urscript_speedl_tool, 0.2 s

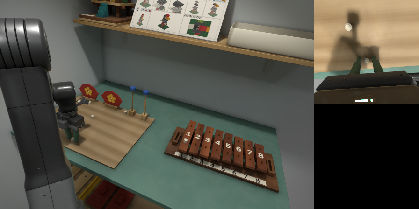R -316 580 635, 0 100 0, 92 0 -40, 32. Base. Camera 606, 5 51 86, 100 -9 0

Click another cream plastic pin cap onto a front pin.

speedl(in_tool([0.000, -0.002, 0.011, 0.00, 0.00, 0.00]), a=5)
rq_move(181)
set_base([0.000, 0.000, 0.00])
